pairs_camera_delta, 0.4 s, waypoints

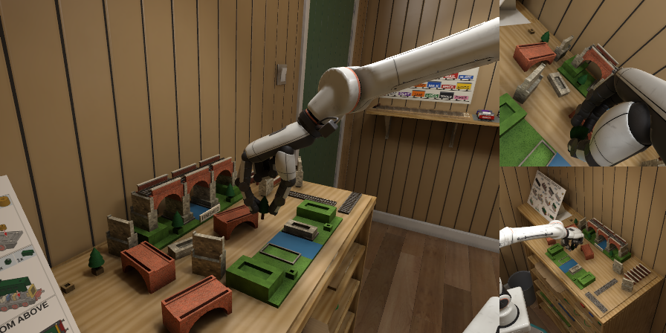R 31 84 701, -7 94 32, -95 -16 26, 19, tips 21 45 177, 33 84 178, 9 85 177, -14 61 80, -31 59 72. Base. Camera 417, 2 -95 -32

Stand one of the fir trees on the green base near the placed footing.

position x=+148 y=-1 z=+67 rotation rx=-0.1 ry=+0.2 rz=-1.0 grip=-15 thumb thumb_x=+1 thumb_y=+9 thumb_z=-2 index index_x=-1 index_y=-5 index_z=-1 middle middle_x=+0 middle_y=-2 middle_z=+0 ring ring_x=+0 ring_y=+0 ring_z=+0 little little_x=+1 little_y=+0 little_z=+1 | base forward=+0 left=+0 turn_left=+0.0
